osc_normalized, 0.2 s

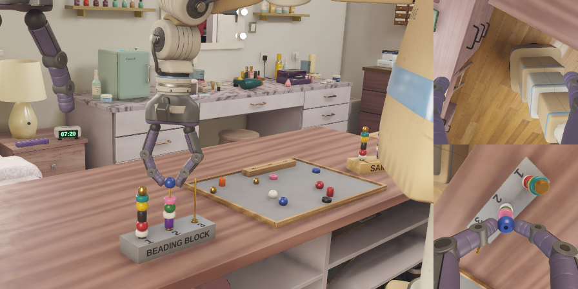R 467 -93 125, -2 8 -100, 98 20 0, 15, tips 0 -16 145, 0 16 146. L 454 282 307, 0 0 -100, 0 -100 0, 126, tips 0 75 146, 0 -74 147. Base. Camera 95 687 410, 34 -91 -25, -93 -36 4

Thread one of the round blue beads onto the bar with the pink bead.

[-0.005, 0.002, -0.050, 0.000, 0.000, 0.000, 0.99, 0.000, 0.000, 0.000, 0.000, 0.000, 0.000, 0.000, 0.000, 0.000, 0.000, 0.000, 0.000, -1.00, 0.000, 0.000, 0.000, 0.000, 0.000, 0.000, 0.000, 0.000, 0.000]
